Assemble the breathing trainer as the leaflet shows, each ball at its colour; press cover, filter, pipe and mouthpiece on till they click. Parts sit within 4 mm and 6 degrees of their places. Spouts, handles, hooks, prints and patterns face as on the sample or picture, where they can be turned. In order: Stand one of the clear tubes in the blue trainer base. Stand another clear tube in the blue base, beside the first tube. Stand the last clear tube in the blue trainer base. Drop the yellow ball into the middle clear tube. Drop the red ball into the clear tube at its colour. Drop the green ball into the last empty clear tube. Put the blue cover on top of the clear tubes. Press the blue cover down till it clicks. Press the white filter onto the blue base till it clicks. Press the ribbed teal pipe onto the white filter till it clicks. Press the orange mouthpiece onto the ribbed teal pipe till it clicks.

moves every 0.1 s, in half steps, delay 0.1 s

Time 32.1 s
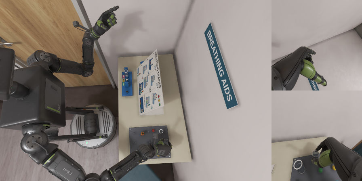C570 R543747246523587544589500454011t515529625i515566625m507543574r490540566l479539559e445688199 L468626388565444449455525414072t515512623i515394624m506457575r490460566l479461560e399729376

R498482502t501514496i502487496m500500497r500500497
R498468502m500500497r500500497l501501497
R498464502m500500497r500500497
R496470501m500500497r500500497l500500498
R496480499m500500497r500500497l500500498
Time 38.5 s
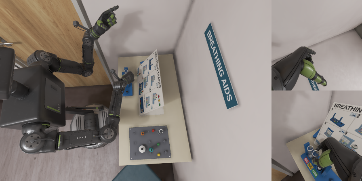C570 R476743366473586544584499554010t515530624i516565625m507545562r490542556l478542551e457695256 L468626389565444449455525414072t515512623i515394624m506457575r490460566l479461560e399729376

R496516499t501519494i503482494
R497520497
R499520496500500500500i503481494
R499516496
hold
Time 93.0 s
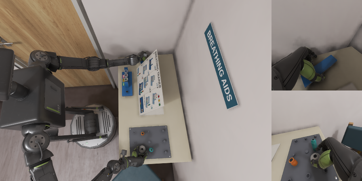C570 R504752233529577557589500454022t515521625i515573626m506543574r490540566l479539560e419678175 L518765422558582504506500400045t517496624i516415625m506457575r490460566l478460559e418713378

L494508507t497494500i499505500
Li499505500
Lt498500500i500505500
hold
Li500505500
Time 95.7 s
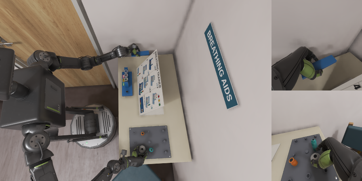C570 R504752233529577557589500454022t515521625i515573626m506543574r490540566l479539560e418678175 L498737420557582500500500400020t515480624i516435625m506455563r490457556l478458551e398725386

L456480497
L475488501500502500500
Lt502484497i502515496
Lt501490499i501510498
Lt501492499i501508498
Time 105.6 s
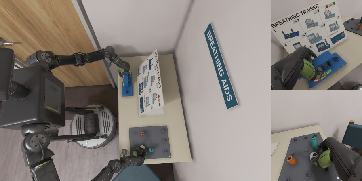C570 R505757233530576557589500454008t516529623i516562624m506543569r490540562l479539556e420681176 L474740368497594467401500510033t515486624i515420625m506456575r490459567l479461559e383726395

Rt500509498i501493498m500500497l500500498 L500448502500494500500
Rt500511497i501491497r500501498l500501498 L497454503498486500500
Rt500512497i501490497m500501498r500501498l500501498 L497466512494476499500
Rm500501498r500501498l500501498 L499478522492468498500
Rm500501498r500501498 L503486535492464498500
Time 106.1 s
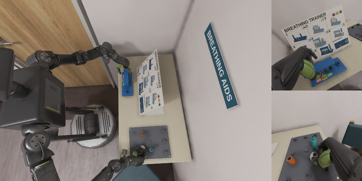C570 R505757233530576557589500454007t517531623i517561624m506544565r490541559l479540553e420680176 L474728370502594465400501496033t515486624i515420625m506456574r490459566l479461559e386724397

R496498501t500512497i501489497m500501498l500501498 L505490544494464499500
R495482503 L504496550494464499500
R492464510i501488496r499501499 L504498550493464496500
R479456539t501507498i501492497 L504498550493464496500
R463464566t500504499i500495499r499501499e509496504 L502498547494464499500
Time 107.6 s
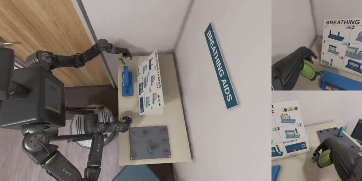C570 R481745287529577557589500454007t516530624i516561625m506544565r490542558l478541552e437695194 L478727394530588464423500436033t515486624i515420625m506456574r490459566l479461559e382728394

R482492603e542542599
R486490603e537536604
R490490604e530528607
R494490605e524522609
R494492603e518516608
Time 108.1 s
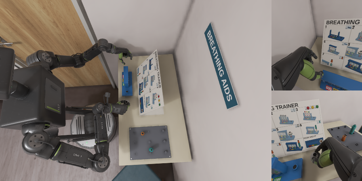C570 R478743316529577557589500454007t516530624i516561625m506544565r490542558l479541553e448706222 L478727394530588464423500436033t515486624i515420625m506456574r490459566l479461559e382728394

R495494599e510512604
R496500585e503508589
R496508567t500507499e498506567
R496514536t500508498i501493498m500501499l500501500
R498518508t500506499i501495499
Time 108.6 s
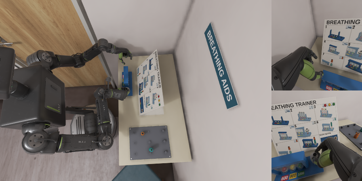C570 R477744339530577557589500454007t516531624i516561625m506544565r490542558l479541553e450709247 L478727394530588464423500436033t515486624i515420625m506456574r490459566l479461559e382728394

R499520496
R499516496m500500501
R498510498
hold
hold
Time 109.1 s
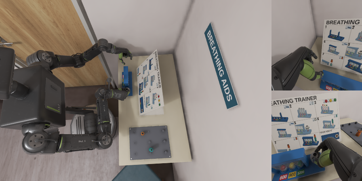C570 R477749339530576557589500454007t515531624i516562625m506545565r490542558l478542552e448711248 L478727394530588464423500436033t515486624i515420625m506456574r490459566l479461559e382728394

hold
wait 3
R499498494 L499498496
L499498494
hold
hold
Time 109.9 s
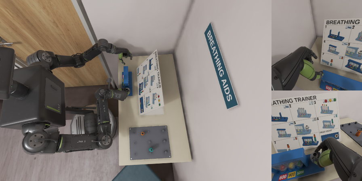C570 R477749339530576557589500455007t515531624i516562625m506545565r490542558l478542552e448711248 L478727394530588464423500436033t515486624i515420625m506456574r490459566l479461559e382728394

hold
R497504497502500500500
R497508497504500499500
R497510497
R498512498
R498522498
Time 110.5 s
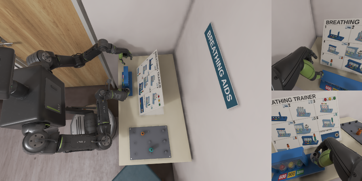C570 R477751339530575559589500455007t516531624i516562625m506545565r490542558l478542552e447713247 L478727393530588464423500436033t515486624i515420625m506456574r490459566l479461559e382728393

R497526497e495506503
R497530497e495506503
R497538497t500507498i500493498
R497540497t498509497i500492498m500500499r500501499l500500499
Rt498511497i500491498 L502500500
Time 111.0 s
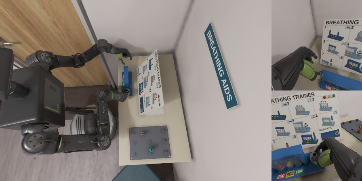C570 R477754339532573560589499455008t518530625i517561625m506545565r490542558l478542552e446714247 L478727393530588464423500436033t515486624i515420625m506456574r490459566l479461559e382728393

R496540499t498513496i500490497m500500498
R496540499t498515496i500489496r500500499
hold
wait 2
R498528500t499508498i500494498
R498516500t500499500i500499500
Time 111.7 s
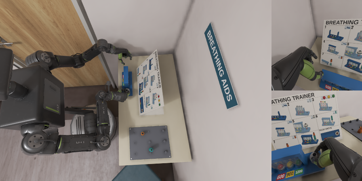C570 R477754339532573560589498455008t518529624i517560624m506545563r490543556l478541551e446714247 L478726393530588464423500436033t515486624i515420625m506456574r490459566l479461559e382728393

R498506502t500498500i500502500
R498494502t500496500i500505500
R498474502t500496500i500506501e509486504
R499454494t500496500m500500501r500500501e515480499
R510450465500502500500t499498500i499503501m500499505r500498503l501499504e516480473
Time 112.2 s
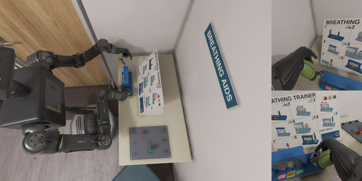C570 R477750339530575559589500455015t518525624i517565625m506545563r490543556l478541551e447713247 L478727394530588464423500436033t515486624i515420625m506456574r490459566l479461559e382728394

R522456437502504498500t498499500i498503500m500500506r500498506l500499503e514480444
R531470415502504498500i498503500m500500506r500500504l501497504e509478422
R537484406502504498500t498500500m500500506r500500503l501498503e499478410
R537492402502504498500i500502500m500500502r500500502l501499503e493476407
R537492402502504498500t499500500i500501500m500500502r500500502e487474407
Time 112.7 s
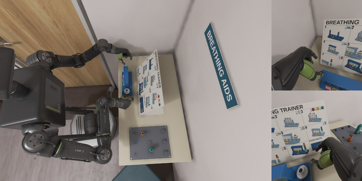C570 R485742319533574559587500451018t516523624i515569625m507544572r490541562l479538557e450707231 L478727393530588464423500436033t515486624i515420625m506456574r490459566l479461559e382728394

R537492402502504500500m500500502r500500502l500500502e480472410
R537492402500504500500r500500502e476468411
R537492402500504498500e473464416
R537492402502506498500m500500501r500499501l500501501e470462422
R537492402502506498500r500499501e465460425
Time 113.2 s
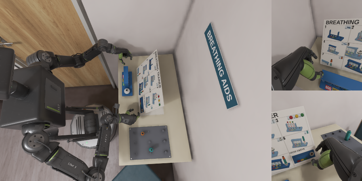C570 R495741292535573558585500448019t515523624i515570625m507544574r490541565l479538559e444699206 L478727393530588464423500436033t515486624i515420625m506456574r490459566l479461559e381728394

R537492404502504498500e463460433
R537494402502504498500e462462441
R537492402500504498500e461462445
R537492402500504498500e463462453
R537492404502504498500
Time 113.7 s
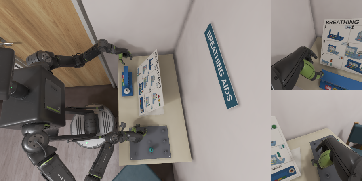C570 R506739265539572557583500444019t515523624i515570625m507544574r490540566l478539560e434688187 L478727393530588464423500436033t515486624i515420625m506456574r490459566l479461559e382728394

R537492404502504498500
R537492404500506498500
R537496406
R535502413500504500500
R523516441502504498500
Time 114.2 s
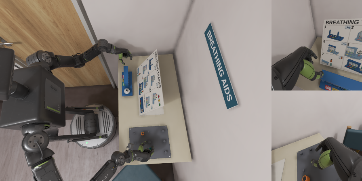C570 R517738238541571557581500441019t515523624i515570625m507544574r490540566l478539560e424679178 L478727393530588464423500436033t515486624i515420625m506456574r490459566l479461559e382728394

R510528473
R502520492500502500500
hold
R498498502
hold
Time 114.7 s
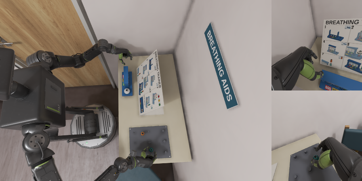C570 R519743232542571557580500440019t515523624i515570625m507544574r490540566l478539560e423680178 L478727393530588464423500436033t515486624i515420625m506456574r490459566l479461559e382728394

hold
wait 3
R497496503
R497496505
hold
R498498502
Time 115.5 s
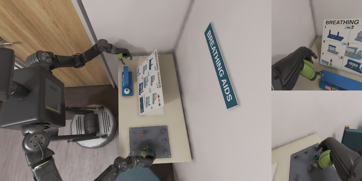C570 R519743232542571556580500440019t515523624i515570625m507544574r490540566l478539560e423680178 L478727393530588464423500436033t515486624i515420625m506456574r490459566l479461559e382728394

hold
R498500502t500504500i500496500
R498516502
R498530500t500501500i500499500e509510508
R498522500t500504499i500496499m500500499r500500499
Rt500499500i500501500m499500500r500501500
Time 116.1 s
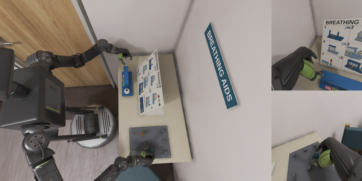C570 R519747232542571557580500440014t515526624i516568625m507544574r490540566l478539560e424682179 L478727393530588464423500436033t515486624i515420625m506456574r490459566l479461559e382728394

Rt500505499i500496499m500500499r500500499l501500499
Rt501509498i501491498m500500497r500500497l501500497
Rt500503501i500498501m500500501r500500501l500499500
Rt499501501i499500501l500500501
Rt500499500m500500502r500500502
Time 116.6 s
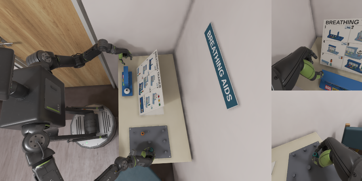C570 R519747232542571557580500440006t516532624i516563625m506543573r490540565l479539558e424682179 L478727393530588464423500436033t515486624i515420625m506456574r490459566l479461559e382728393

Rt501510497i501490497m500500498r500500498l500501499
R498494502t501512497i502489497m500500497r500500497l501500497
R498476502t500506499i501494499m500500497r500500497l501500497
R497454503500498500500m500500497r500500497
R493432515500494500500m500500497r500500497l500500498
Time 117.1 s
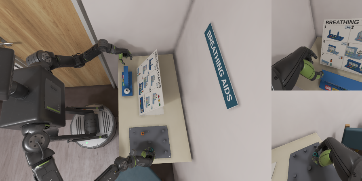C570 R519744232542571557580500440003t515534624i516561625m506544571r490540563l479539556e424681178 L478727393530588464423500436033t515486624i515420625m506456574r490459566l479461559e382728393

R485418532500492498500t501506498i501493498m500500497r500500497l500500498
R474428556498490498500
R465450578498490500500t501508498m500500497r500501497l500501498
R461472594500490500500t501507499m500500497l500501498
R461488598500490500500m500500497l500501498e534516524
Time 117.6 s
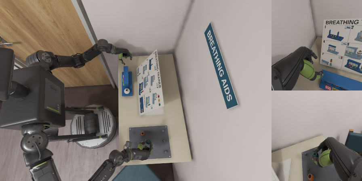C570 R513728247538571559584500446003t515534624i516561625m507544567r490541559l479540553e423676177 L478727393530588464423500436033t515486624i515420625m506456574r490459566l479461559e382728393

R459496597500490500500m500501498r499501499e539518529
R459494597500492500500l500501499
R459494597500492500500r500501499
R459494597500492500500r500501499
R459496597500492500500e548528553
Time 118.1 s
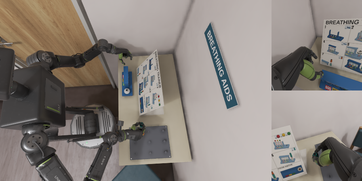C570 R503727274533571562588500453004t515534624i516561625m507545564r490542557l478542552e434682185 L478727393530588464423500436033t515486624i515420625m506456574r490459566l479461559e382728394

R459496596500492500500e549524560
R459494596500492500500
R459494597500492500500
R459496597500492500500
R459496596500492500500e539522584
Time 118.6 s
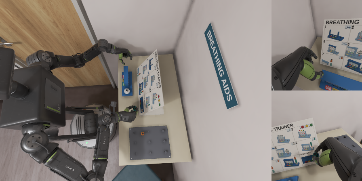C570 R492726301529571565592500460004t515534624i516561625m507545564r490542557l478542552e446691203 L478727393530588464423500436033t515486624i515420625m506456574r490459566l479461559e382728394

R461494594500492500500e535516585 L498498500
R461494594500492500500e528518590
R459496596500492500500e523518593
R459496594500492500500e517516592
R467502579502492500500e508514577
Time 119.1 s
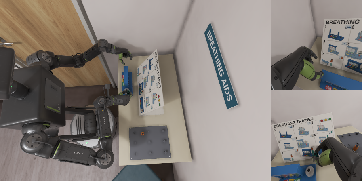C570 R481725328524571567594500467004t515534624i516561625m507545564r490542557l478542552e455696227 L478727393530588464423500436033t515486624i515420625m506456574r490459566l479461559e381728393

R473510560502494500500e500514557
R485516530500496500500
R494520507
R498520498
R498516498
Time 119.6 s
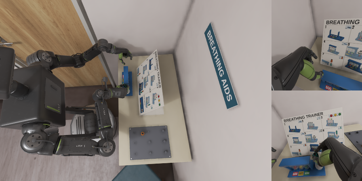C570 R477730340521571567596500471004t515534624i516561625m507545564r490542557l478542551e455700240 L478727393530588464423500436033t515486624i515420625m506456574r490459566l479461559e381728394

R498510498
hold
hold
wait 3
R499498496
R499498494
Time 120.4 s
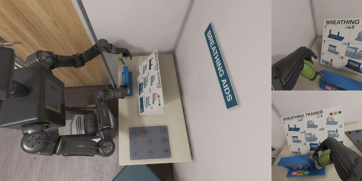C570 R477732339521571568596500471004t515534624i516561625m507545564r490542557l478542551e454702240 L478727393530588464423500436033t515486624i515420625m506456574r490459566l479461559e381728393

hold
hold
hold
R498504498502500500500
R498510498504500501500
R499514496
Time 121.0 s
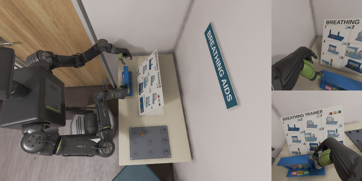C570 R477732339520570568596500471004t515534624i516561625m507545564r490542557l478542551e454702239 L478727393530588464423500436033t515486624i515420625m506456574r490459566l479461559e381728394

R499514496
R497520497t502507497i500494498e498504500
R497526497e496506499
R497528497e494510499
R495536495t501509497i501493498m500500499
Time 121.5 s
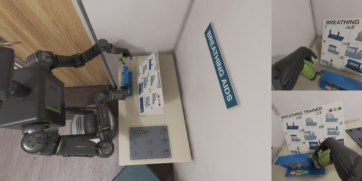C570 R477736339521569569596500471004t517534624i516560625m507545564r490542557l478542552e453704238 L478727393530588464423500436033t515486624i515420625m506456574r490459566l479461559e382728394

R495538495t499510497i501491497r500501499
R495538495t499512497i501490497
R495536497t499514496i501488497
R495532497t499516495i501487496
R496518499t499517494i501486495
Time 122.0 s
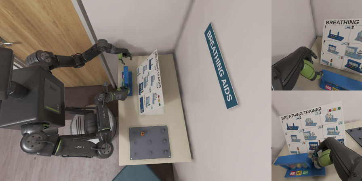C570 R477737339522568570596499471004t518533624i518559624m507545563r490543556l478542551e452705238 L478727393530588464423500436033t515486624i515420625m506456574r490459566l479461559e382728393

R498504500
R498500500l500500499
hold
hold
Rt500513496i501489496
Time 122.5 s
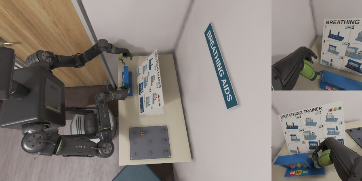C570 R477737339521569569596500471003t517534624i517559624m507545563r490543556l478542551e453704238 L478727393530588464423500436033t515486624i515420625m506456574r490459566l479461559e382728394

R497500497t500504499i500496499
R498498498t500499500i500501500
R498494498t500497500i500503500
R498476498t500495500i500505500
R500458492t499489500i499511500m500499505r500498504l501498502e513478497
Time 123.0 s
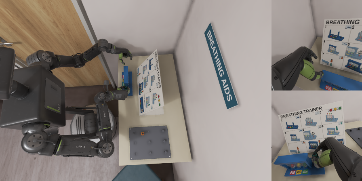C570 R477736339520570568596501471007t517531624i517562625m507545563r490543556l478542551e453704238 L478727393530588464423500436033t515486624i515420625m506456574r490459566l479461559e382728394

R508462465t499491500i499509500m500498507r500499504l501498505e511472468
R520478435t499495500m500499507r500498507l500499504e502476433
R531498415t499499500i499502501m500500506r500500504l500499506e490480412
R532512407r500501503e479484406
R533520405r500500502e471484406
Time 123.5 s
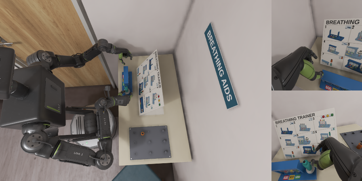C570 R482731324520570568596501471021t516522624i515572625m507543572r490541563l478539557e454698226 L478727393530588464423500436033t515486624i515420625m506456574r490459566l479461559e382728394

R532520407m500500501l501500502e468480411
R532522409r500499501e465478417
R532522409r500499501e461476422
R532520407498500498500r500499501e460474430
R532520407r500500501e459472436
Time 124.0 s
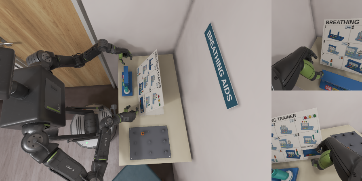C570 R491737298520570568596501471021t515522624i515572626m507543574r490540565l479539560e444693201 L478727393530588464423500436033t515486624i515420625m506456574r490459566l479461559e382728394

R534522407
R534522409
R534520407
R532520409
R531524411500502500500e471480471
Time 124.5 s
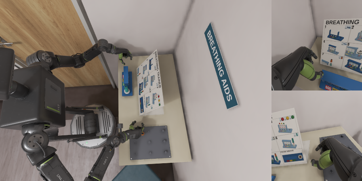C570 R501744272520571568596500471021t515522624i515572626m507543574r490540566l479539560e433686186 L478727393530588464423500436033t515486624i515420625m506456574r490459566l479461559e382728394

R529528420e479486481
R519532449e489502494
R507534479e499514504
R501522496
R498506500
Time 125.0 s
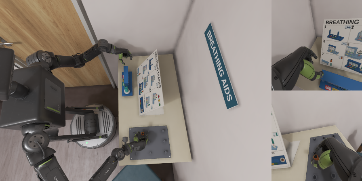C570 R506752258520571568596501471021t515522624i515572626m507543574r490540566l479539560e428684182 L478727393530588464423500436033t515486624i515420625m506456574r490459566l479461559e381728393

hold
hold
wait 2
R499496504
hold
R497498503
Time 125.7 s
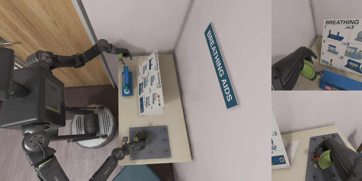C570 R506753258521571568596500471021t515522624i515572626m507543574r490540566l479539560e428685182 L478727393530588464423500436033t515486624i515420625m506456574r490459566l479461559e382728394

hold
hold
R498512502i500499500
R500526502t500505500i500494499l500500499
R500530502t500503500i500497500
R500526500t500506499i500494499
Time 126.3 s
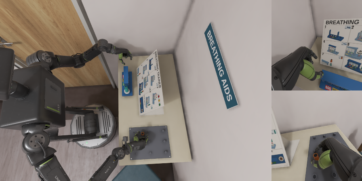C570 R506756259520571568596501471019t515523624i515570625m507543574r490540566l479539560e428687183 L478727393530588464423500436033t515486624i515420625m506456574r490459566l479461559e382728394

R498514500t500499500i499500500
Rt500499500i500501500
hold
hold
Rt500504500i500496500
hold
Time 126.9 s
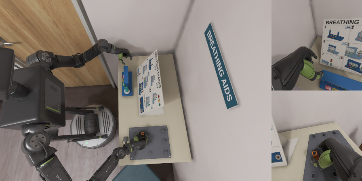C570 R506759258520571568596500471016t515525624i515569625m507543574r490540566l479539559e428690184 L478727393530588464423500436033t515486624i515420625m506456574r490459566l479461559e382728394

Ri500495500
Rt500503500i500495500
Rt500503500i500495500
Ri500495500
Rt499501500
